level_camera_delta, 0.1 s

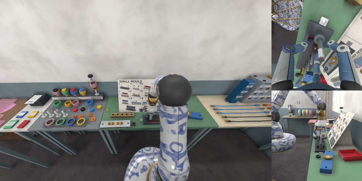R 119 643 440, 0 100 -1, 12 1 99, 37, tips 0 -27 147, 23 13 146, -23 13 146. Base. Camera 702, 0 65 76, 100 0 0

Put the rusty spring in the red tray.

R500500500500500500494t500505500i496498500m504498500 B500500500
